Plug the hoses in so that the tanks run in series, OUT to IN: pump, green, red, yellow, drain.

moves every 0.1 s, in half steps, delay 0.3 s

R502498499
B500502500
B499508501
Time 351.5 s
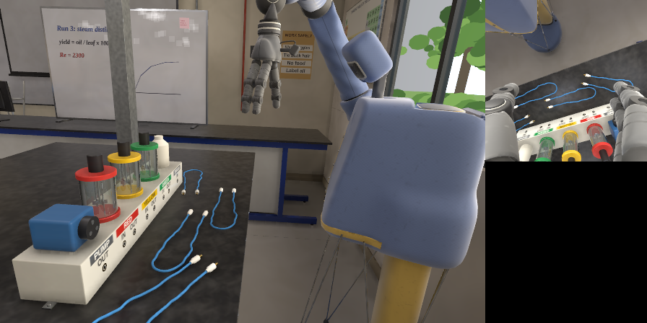C516 R517514455500600500453500412152t500408677i515590678m485590678e571424555

B497516502
B496524504
B494532505
B493539505
B492545506
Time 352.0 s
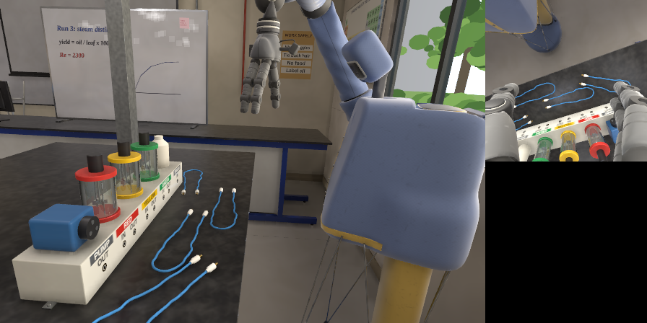C516 R516514451500600499453500412152t500408677i515590678m485590678e570425552

B491551507
B491556508
B490561509
B489564509
B488566509
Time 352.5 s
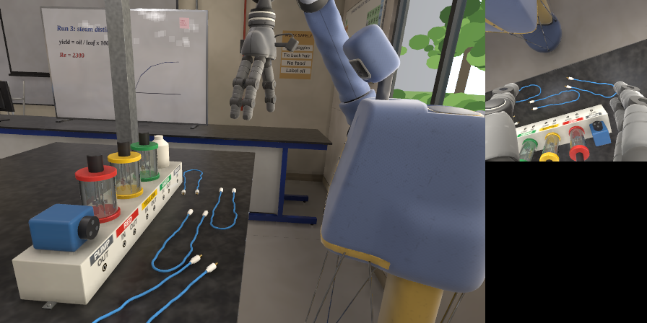C516 R510514424500600500455500411152t500408677i515590678m485590678e561425528

B488567509
B488567509
B489567510
B489565510
B489562509
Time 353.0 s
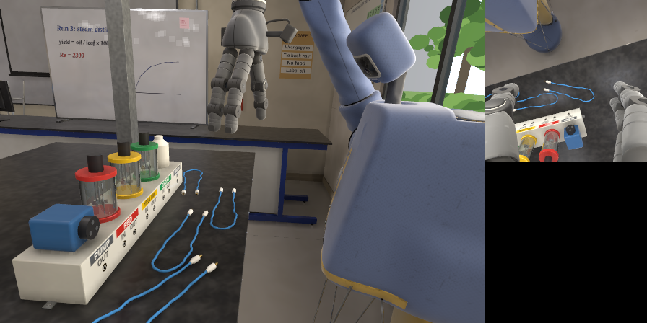C516 R501514384500600500458500409152t500408677i515590678m485590678e549424492

R504498499 B490559508
B491555507
B491548507
B492542506
B494536505
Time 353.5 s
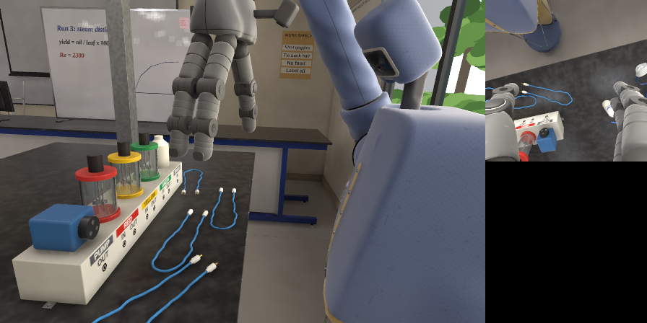C516 R494514346501600500462500408152t500408677i515590678m485590678e539424454

B495529504
B497521503
B498513502
hold
hold
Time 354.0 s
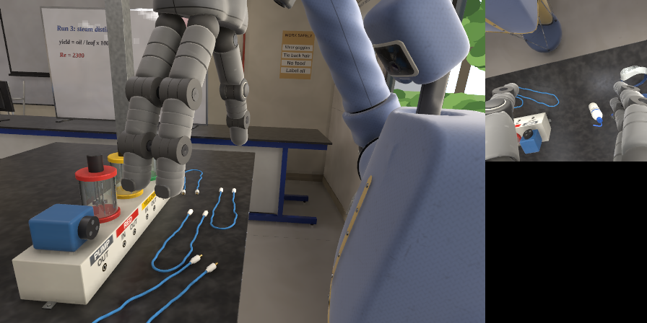C516 R491514323501600500463500407152t500408677i515590678m485590678e533424431

hold
hold
hold
hold
hold
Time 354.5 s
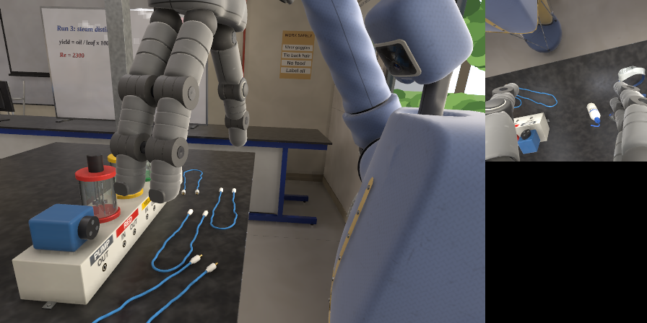C516 R491514322500600500464500407152t500408677i515590678m485590678e532424428

hold
hold
R500506512500502500500t500508500i500492500m500492500
R499514527500506500500t500512500i500488500m500488500
R495528554500512500500t500511500i500489500m500489500
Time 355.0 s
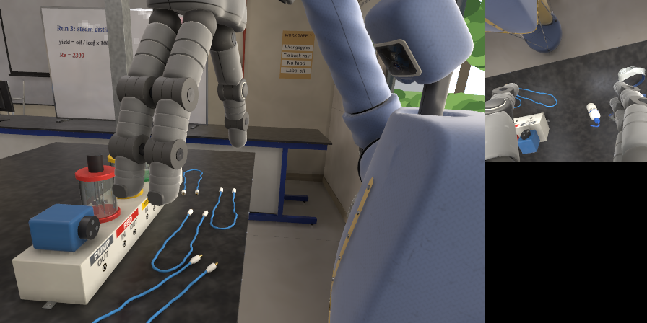C516 R491514321501600500464500407152t500408677i515590678m485590678e532424428

R491540578501516502500t500509499i500490499m500490499
R487550600501520502500t500507499i500489499m500489499e468524597
R487556611500522500500t500506500i500489500m500489500e472530610
R488558616500522500500t500506500i500488500m500488500e475534612
R487558614500522500500t500507500i500488500m500488500e482536608
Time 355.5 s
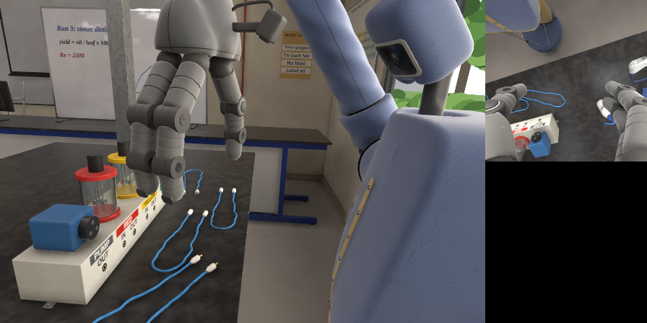C516 R488522336500600500454500411128t500423677i515574678m485574678e526428440

R487558614503522501500t500508500i500488500m500488500e487536604
R487558614503524501500t500508500i500488500m500488500e492538601
R484554614502524499500t500509500i500488500m500488500e499538601
R485552615502522499500t500509500i500488500m500488500e508540600
R486554617503524501500t500509500i500488500m500488500e514542598
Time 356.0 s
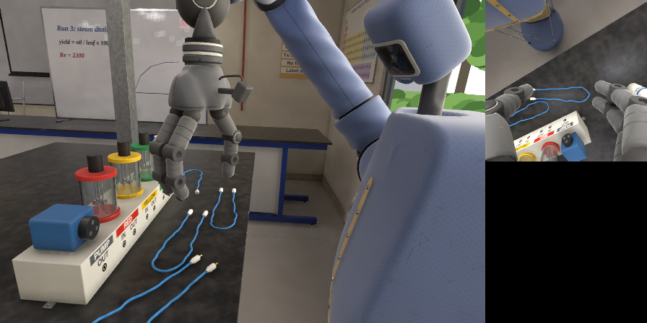C516 R484539369500600499436499423100t500434677i515556678m485556678e520437471

R488554616503526501500t500509500i500488500m500488500e518544596
R487554611501524502500t500510500i500488500m500488500e539520582
R487558611501524502500t500512500i500488500m500488500e548512574
R489560610503526501500t500512500i500489500m500489500e536530577
R487564611502526499500t500512500i500495500m500495500e525550582
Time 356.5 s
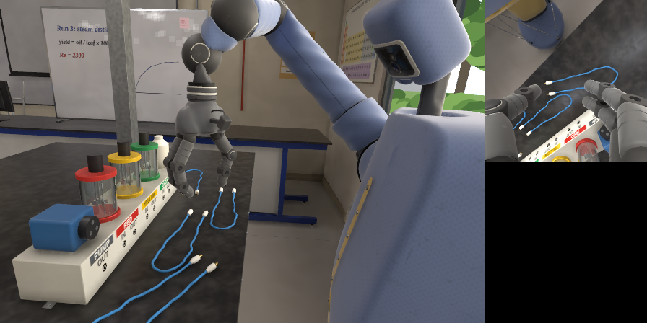C516 R480555402500600499420500440068t500448677i515538678m485538678e523449499

R485564613503526501500t500512500i500497500m500497500e525554582
R485562613501526502500t500512500e530554578
R487560611501526502500t500508498i500492498m500492498e533554576
R487556614503528501500t500503500i500499500m500499500e535556571
R485554615503528501500t500508498i500495499m500495499e537556567
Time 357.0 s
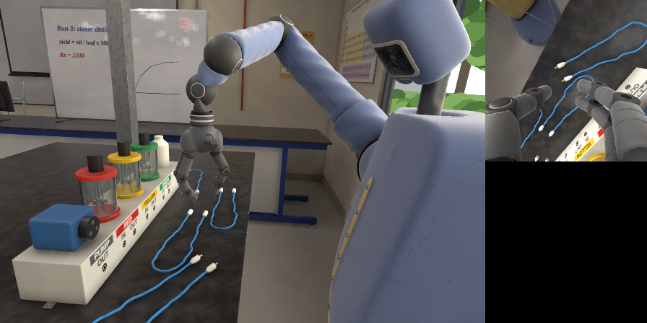C516 R476574434500600499407500462038t500466677i515527678m485527678e533459521

R482552615503528501500t500518494i500488496m500488496e540554565
R483550616504528502500t500500501i500503501m500503501e541554559
R483552616504526502500e542554556
R482554615503526501500e539554551
R483558609503526501500e532554546
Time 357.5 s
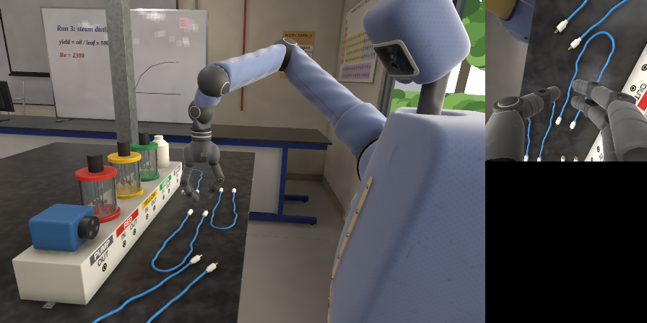C516 R472590467501600499401501488012t500483673i515517676m485517676e543474541

R486560595503522501500t500499500i500501500m500501500e525552538
R487558575504518502500e517544530
R490544547502512503500e508536519
R495528522e502522511
R497510507501502502500e501512504
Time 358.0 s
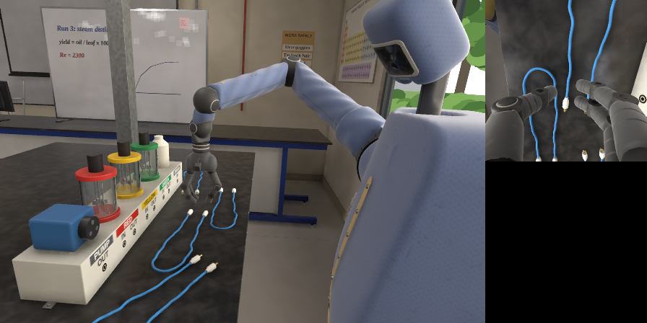C516 R468607497501600499401501511030t500473677i515526678m485526678e553489554

hold
R501496497
hold
hold
hold
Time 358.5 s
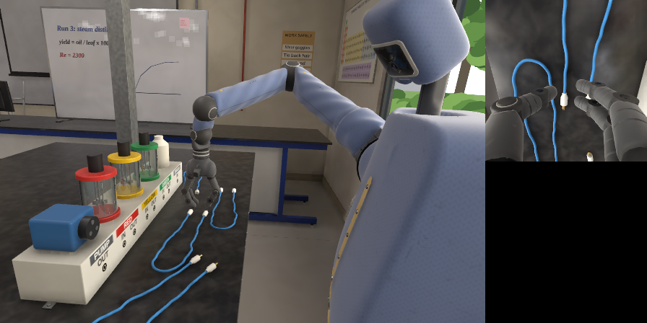C516 R467613502500600499401500516030t500473677i515526678m485526678e554493557

R499496496
R501494494
R501494494
hold
hold
R502504506
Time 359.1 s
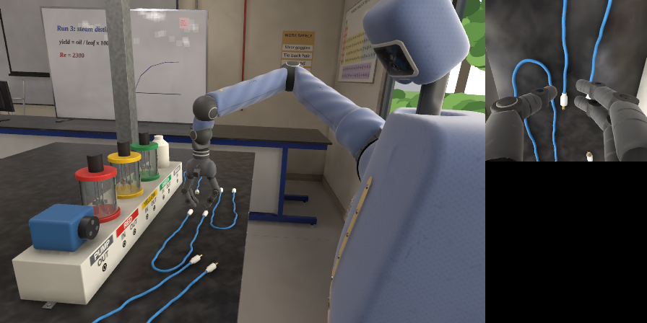C516 R467613502500600500401500516030t500473677i515526678m485526678e554493557

R504512517
R506526527502500499500
R508540531
R508550526
R504550517501498502500e500528512
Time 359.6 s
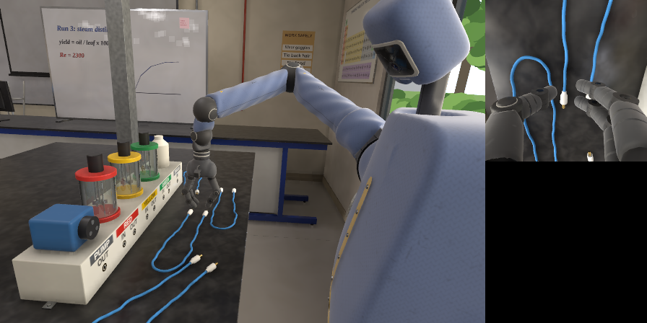C516 R467615505500600500401500516030t500473677i515526678m485526678e555494558

R503540508
R503526501
R503514498
R501508497
hold
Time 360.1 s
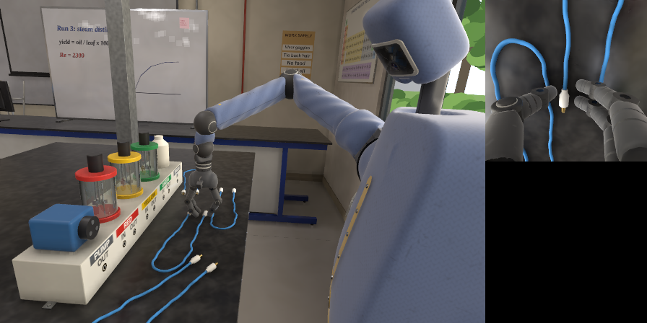C516 R468628510500600500401500515030t500473677i515526678m485526678e555501560

Rt500499501
Rt500499501
hold
Rt500503501i500496500m500496500
R502504496t500504501i500495500m500495500
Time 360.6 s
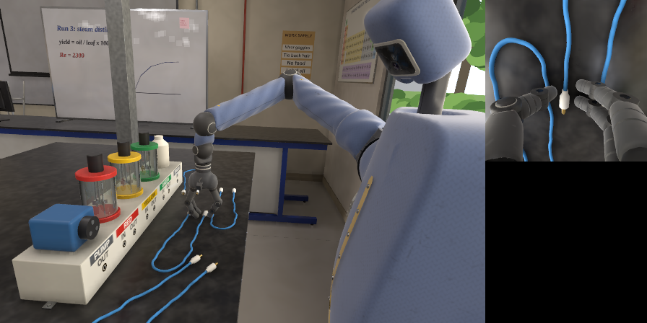C516 R468628510501600500401501515030t500473676i515526678m485526678e554502560

R502502496i500495500m500495500
Rt500505500i500495500m500495500
Rt500506500i500495500m500495500
Rt500506500i500495500m500495500
Rt500506500i500495500m500495500
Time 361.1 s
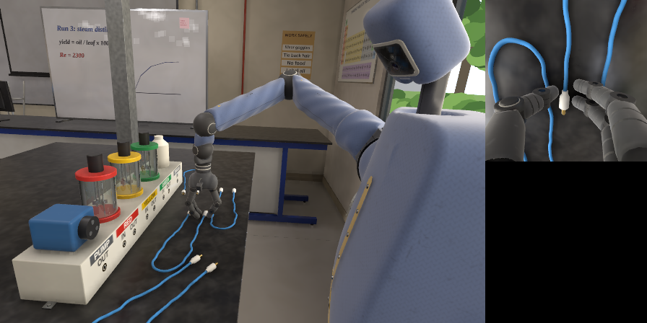C516 R468629510501600500401501515023t500476677i515521678m485521678e554502560

Rt500506500i500495500m500495500
Rt500501500i500495500m500499500
Ri500494499
Ri500494500
Ri500494500
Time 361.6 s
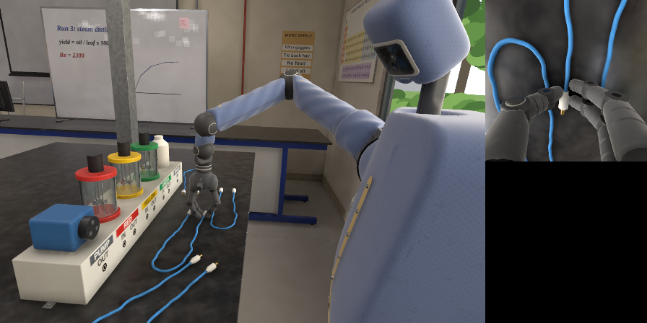C516 R469629510500600500401500515008t500484677i515513678m485516679e554502561

R502498499i500494499
Ri500493499
Rt500513495i500490495m500489496
Rt500525488i500481490m500480491
Rt500534481i500474485m500473487
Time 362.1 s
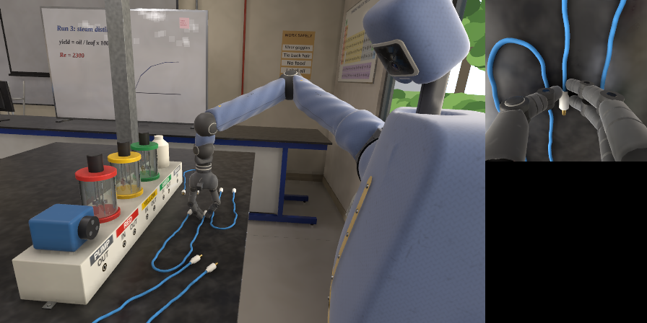C516 R468629510500600500401500515007t500482677i515508679m485516679e555502561

Ri500475486
hold
R501494497
R499482496
R498466494
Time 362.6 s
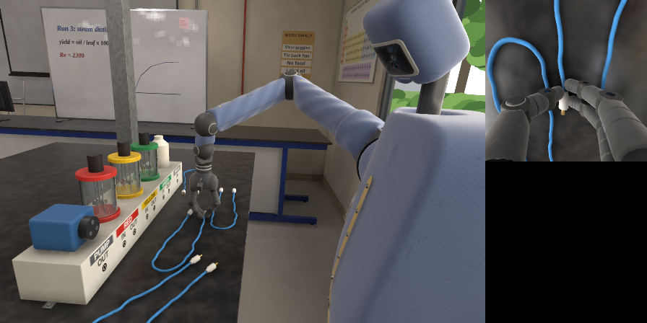C516 R469629510500600500401500515002t500485676i515506678m485514678e555502561

R494436487501494497500e502468489
R488408482501490497500e498450479
R480386473501484497500e493438471
R474374464499480496500e483432463
R473370458500476493500e476430456
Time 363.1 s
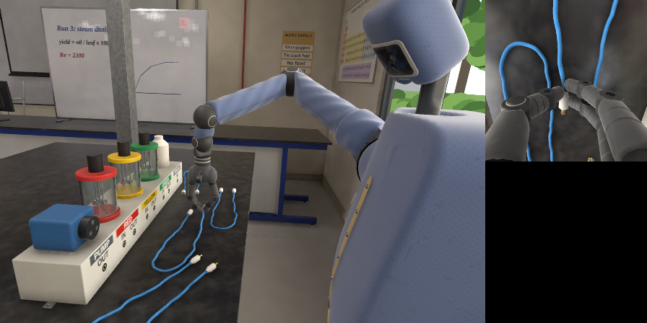C516 R467619509501600500401500512002t500486676i515506678m485514678e555498559

R471374457500474493500e473430448
R470374455501474494500e473428444
R473374451503472493500e471426438
R475374447502470492500e468426430
R478378445502468492500e471424423
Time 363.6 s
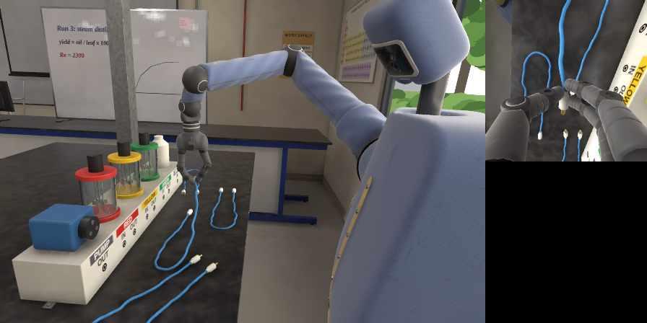C516 R460585500504600501401504491002t500486676i515506678m485514678e551479548

R481378443502464492500e479408406
R488380438503462491500e487396386
R498384432506460491500e500394376
R511392426506456491500e511396368
R529414424506452491500e531398362
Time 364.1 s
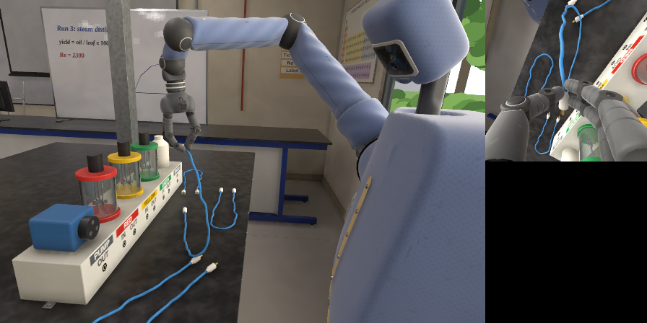C516 R453551485510599504409511460002t500486676i515506678m485514678e545455527

R543438424508452490500e546406362
R551470428509456492500e538436398
R550500431507460493500e521468445
R535534441507466493500e495490470
R517558446507472493500e469504475
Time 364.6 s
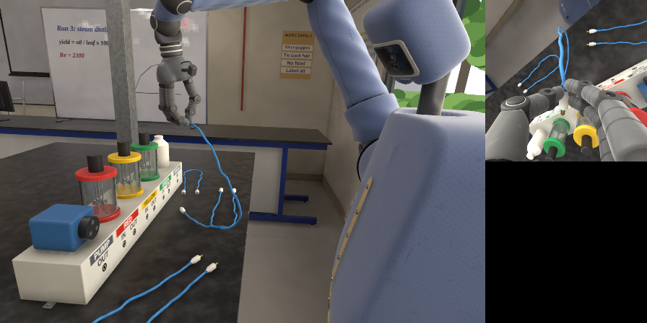C516 R460527465513598517436521427002t500486676i515506678m485514678e552426489

R490582444510478493500e434518472
R466598445511482495500e406530463
R452608445508486495500e393540458
R448608450509488496500e390548453
R448608450508488497500e391556447
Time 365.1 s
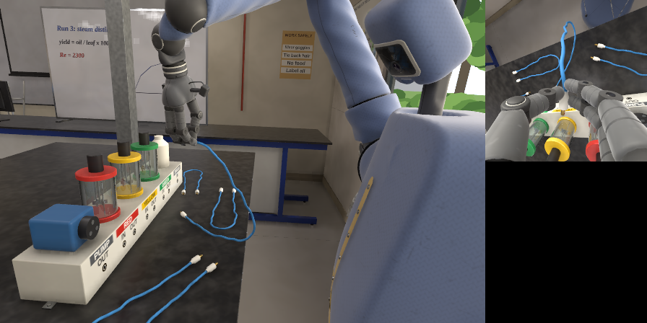C516 R464543450513595529460532414002t500486676i515506678m485514678e548423477

R449610448508488497500e395560442
R454610441509488499500e397564434
R460608435509486499500e402570435
R465600437507486500500e412576446
R472592442507486500500
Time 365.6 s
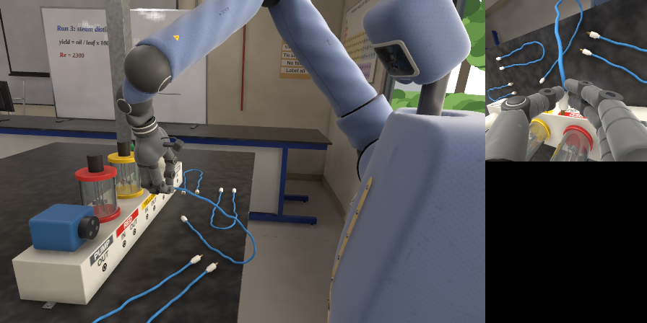C516 R449574437514591539473542413002t500486676i515506678m485514678e518436461

R471592445507484500500
R467602438507484503500
R463602443507486503500e437580422
R460592457506488501500e445578435
R464570471503490501500e450578478
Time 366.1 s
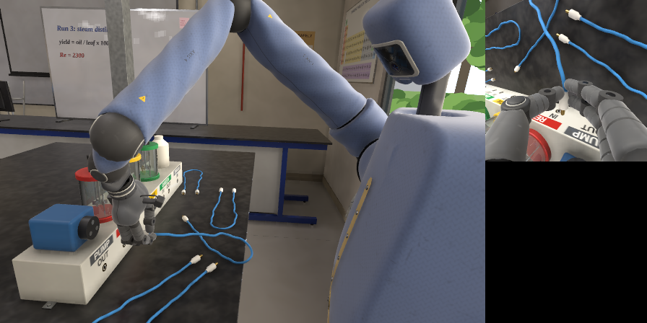C516 R440602421509587548486549414002t500486676i515506678m485514678e495455442

R473546489e461564506
R484522501e479536509
hold
R502496499
hold
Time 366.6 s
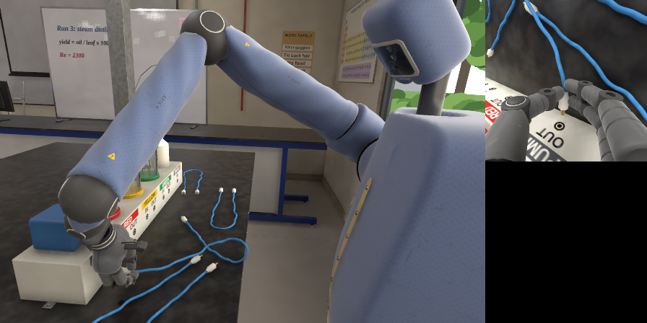C516 R430622413506585552493552415002t500486676i515506678m485514678e481476430

hold
hold
hold
R501498502
hold
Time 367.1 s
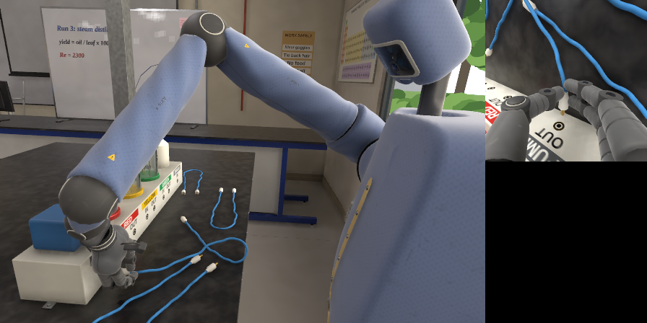C516 R430623413505585552493552415002t500485676i515506678m485514678e480477430

R503498501
hold
R502498499
hold
R494494502501500497500
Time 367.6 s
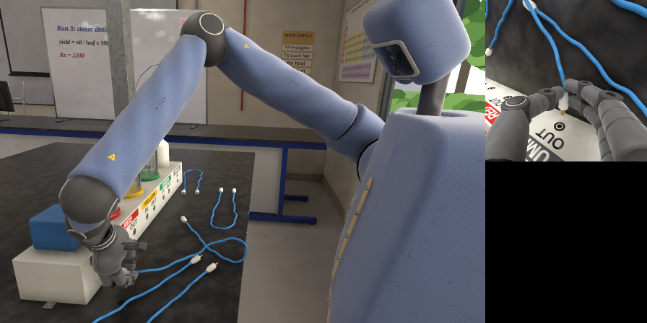C516 R430623413505586552493552415002t500485676i515506677m485514678e480477430

R485490503500498493500
R481488503499498491500
R482490502500498493500
R485494503
R487496502
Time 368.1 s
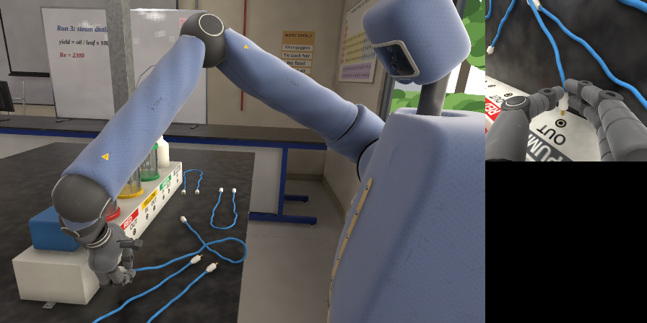C516 R427622414508585552495552415002t500485676i515506677m485514678e480477430

R487498502
R484498501
R478496500e488520500
R472496501e483532514
R469498504e482532509
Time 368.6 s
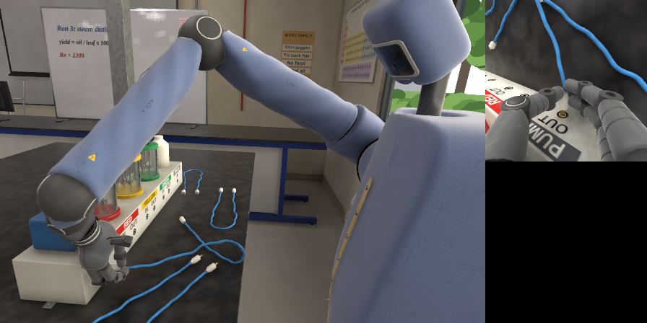C516 R423621414509585552497552415002t500485676i515506677m485513678e479479428

R463498505e489522495
R468498502
R471498503499498503500
R478498503
R488498500
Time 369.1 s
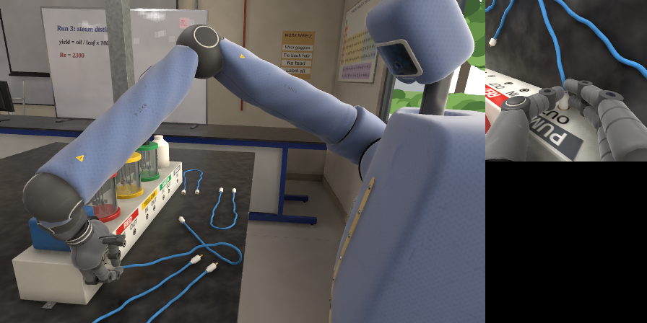C516 R419621415510585551497552415001t500486676i515505677m485514678e477484429

R496498501
R503498501
R504498499
R502498499
hold
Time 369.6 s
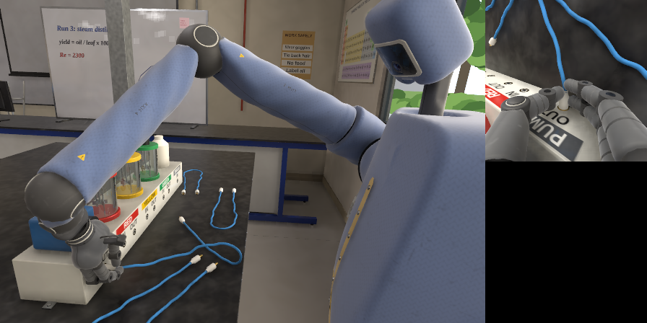C516 R419621415510585551497552414001t500486676i515505677m485514678e477483430

hold
Rt500529484i500478488m500477489
R500498500t500516491i500492494m500488494
Rt500497499i500511500m500504499
Rt500488501i500519501m500511500
R499498498t500486501i500520501m500512500
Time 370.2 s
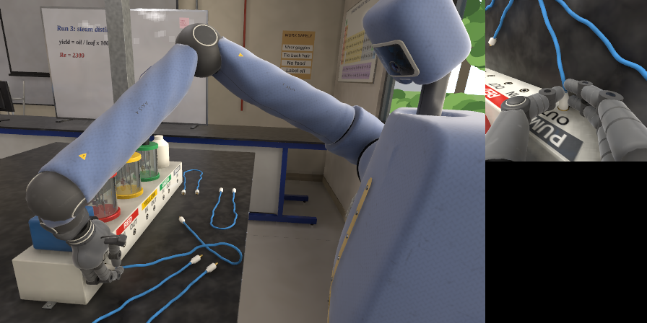C516 R420621415509585551497552414001t500486676i515505677m485514678e477483431

Rt500488501i500514501m500509501
Rt500496500i500505500
hold
R503496498t500501500i500499500
Rt500501500m500499500
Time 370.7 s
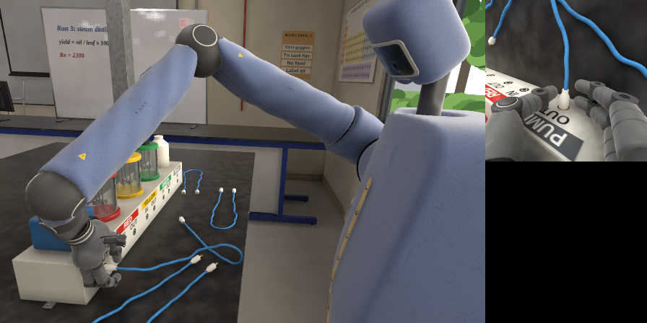C516 R419621415509585551497552414027t500474676i515524678m485524677e477483431

R503498498i500499500
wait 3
R507484500501500502500
R514468503501502504500
R524450515498506504500
R535438535496512505500e526452555
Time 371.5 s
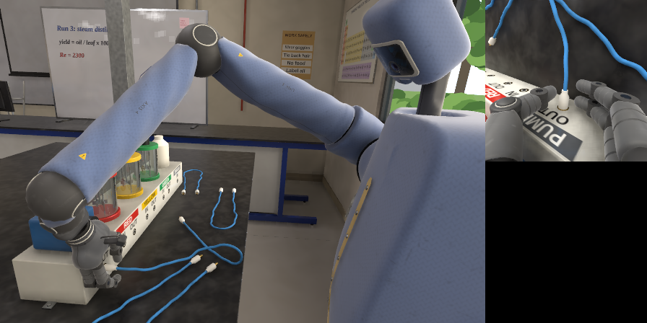C516 R420621414509585551497552414031t500473676i515526678m485525678e477483431

R542442563492520505500e536442577
R546454587489528505500e540450608
R544468600486534507500e538470638
R542478604486536507500e540488651
R538482597484536508500e546496649
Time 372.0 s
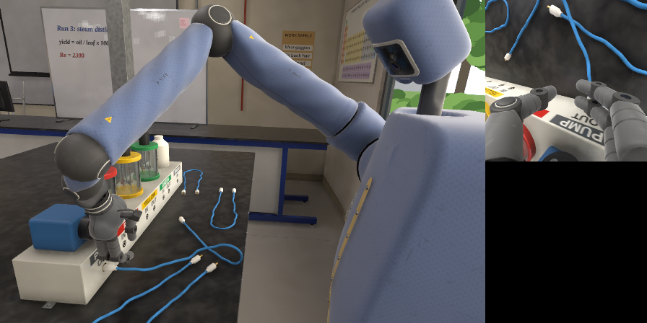C516 R428607425510588547485548414030t500473676i515526678m485525678e484470443

R534480588482536509500e554500644
R531478580482536509500e562504641
R531482576481534510500e567512638
R530490574482532512500e574518634
R531494576483534514500e580524629
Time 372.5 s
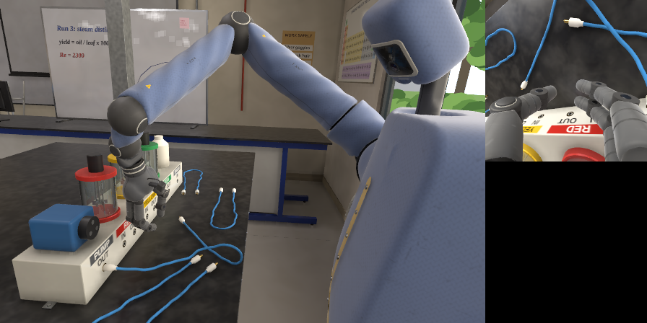C516 R439602451515595528452531418030t500473676i515526678m485525678e498465483

R533502583485536514500e585532626
R539510589485536514500e591540624
R540524586487536513500e588546612
R535538575492532513500
R526542555497524509500e550558572
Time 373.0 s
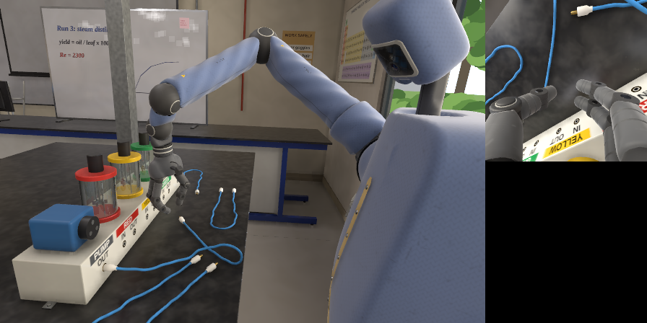C516 R446601471509599509427513433030t500473676i515526678m485525678e520469520

R516534528499514506500e525552548
R505520508
R502506499
R502498496500500500500
R503496498
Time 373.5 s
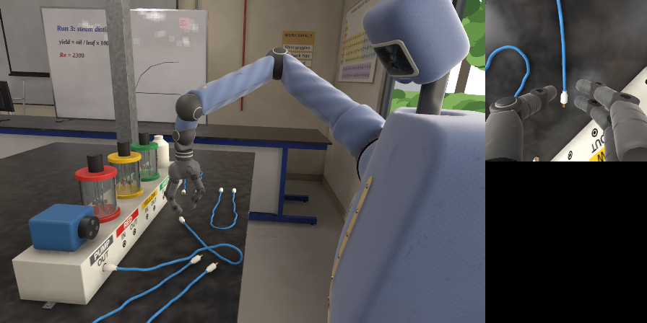C516 R454611489500600500411500454030t500473676i515526678m485525678e538482543

hold
R499502503
R494508509
R489520517e494532513
R485536524e492560527
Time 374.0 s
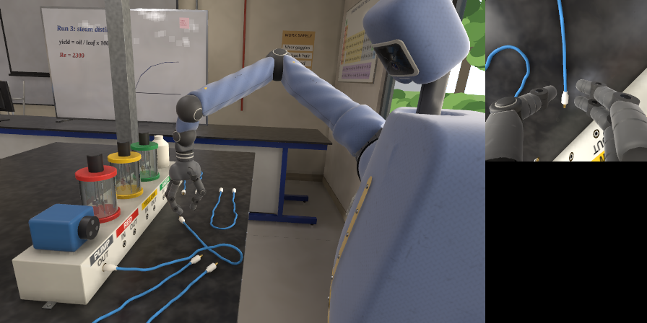C516 R455612489500600500411500454030t500473676i515526678m485525678e538483544

R486548526
R490556518
R496548508
R500534500
R501520497
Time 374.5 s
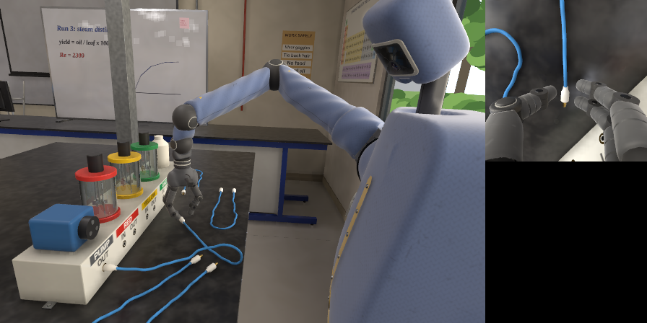C516 R451622495500600500411500454030t500473676i515526678m485525678e536493548

R501510497
hold
hold
Rt500504500i500496500m500495500
hold
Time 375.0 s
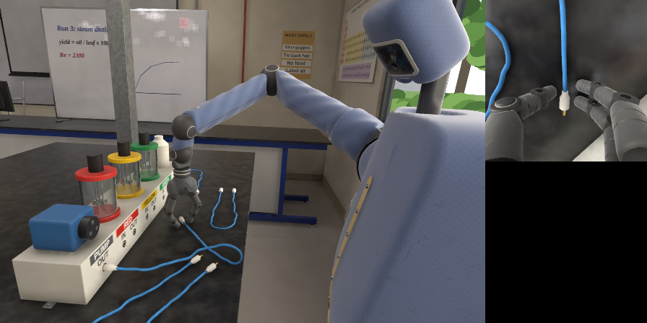C516 R451629496500600500411500454030t500473676i515526678m485525678e534498549

Ri500496500
Rt500504500i500496500m500495500
Rt500504500i500496500
Rt500504500i500496500m500495500
Rt500505500i500496500m500495500
R501502497i500496500m500495500
